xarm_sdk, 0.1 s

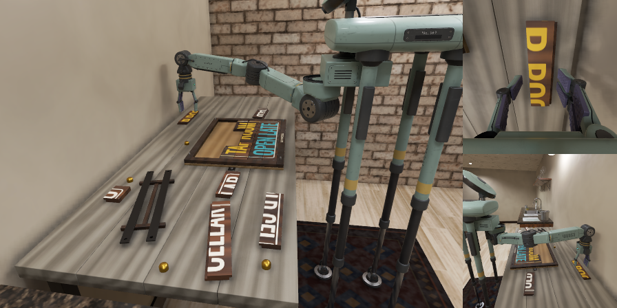R 843 -276 56, 0 0 -100, 100 -2 0, 64. Base. Camera 334 1127 479, 19 -89 -42, -98 -19 -4
arm.set_servo_cartesian([843.1, -275.9, 56.2, 179.9, 0.1, 89.0])
arm.set_gripper_position(454)
base.move(0.0, 0.0, 0.0)

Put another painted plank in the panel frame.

arm.set_servo_cartesian([843.9, -274.2, 34.7, 180.0, 0.0, 89.0])
base.move(-0.1, -0.1, 0.0)
